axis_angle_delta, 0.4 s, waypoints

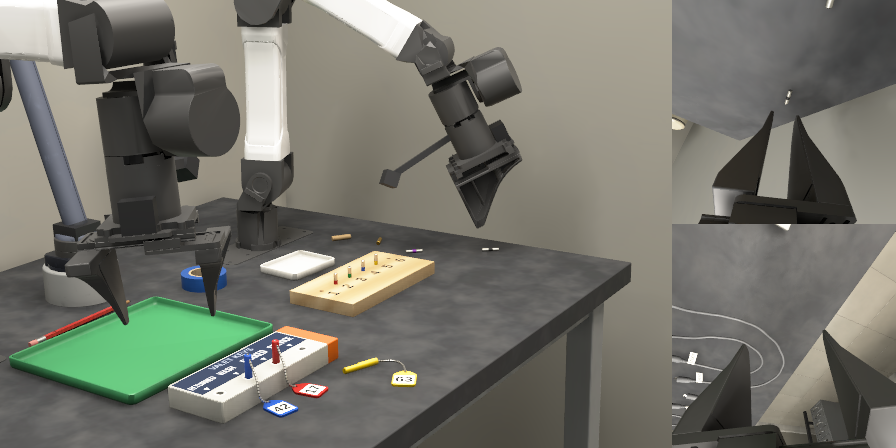R 444 -286 157, 11 -3 -99, 80 60 7, 75. L 365 430 53, 35 25 -90, -59 80 -1, 22. Camera 1117 -959 495, -56 78 -27, 81 58 -3

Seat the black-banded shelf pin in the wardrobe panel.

right position: 0.0 0.0 0.0
left position: -0.1 0.3 -0.4; rotation: 0.73 -0.66 -0.19 0.4
